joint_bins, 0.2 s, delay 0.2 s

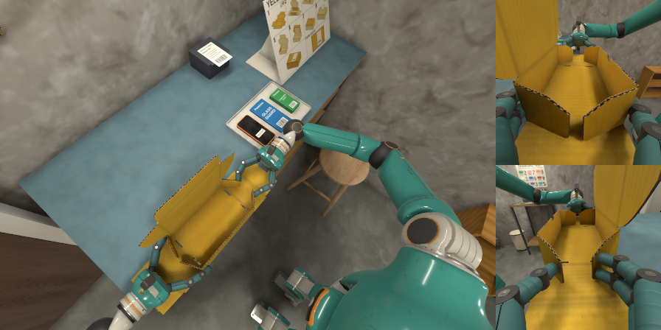R joints 43 62 -21 97 135 -62 10, 481 -154 884, 3 97 -26, 100 -3 1, 51, tips 0 -36 145, 12 34 146, -12 31 146. L joints 51 59 -30 96 133 -59 12, 486 101 882, -3 -96 -27, -100 4 -1, 126, tips 0 70 146, 12 -77 144, -12 -75 145. Torso joints 407. Base. Camera 385 80 1552, 19 -39 -90, -78 -62 11

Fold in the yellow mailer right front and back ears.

128 128 128 128 128 128 128 89 128 128 128 128 128 128 128 128 128 128 128 128 128 128 128 128 232 128 128 128 128 128 128 128 128 128 128 128 128 128
